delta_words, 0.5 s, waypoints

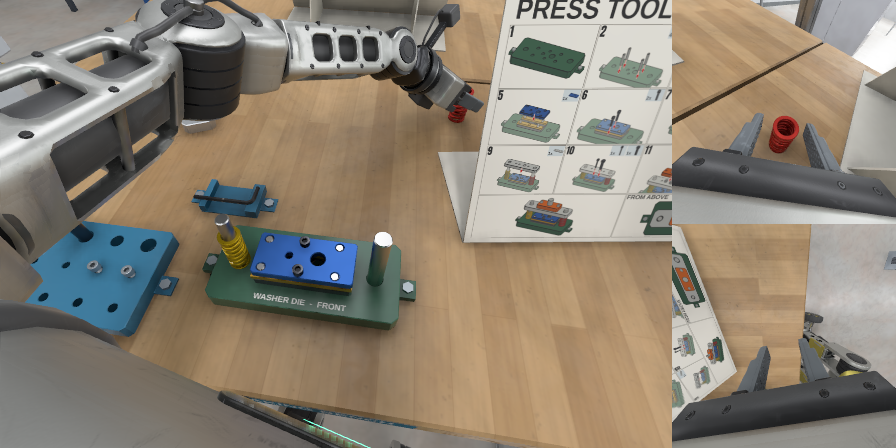R 365 187 49, 0 100 1, 8 1 -100, 41. L 239 356 549, 77 54 35, 41 0 -91, 56. Base. Head 20 54. Camera 404, 0 81 58, 100 0 0

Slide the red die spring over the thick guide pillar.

R right 0 close 1 L down 7 cw 1 B500500500
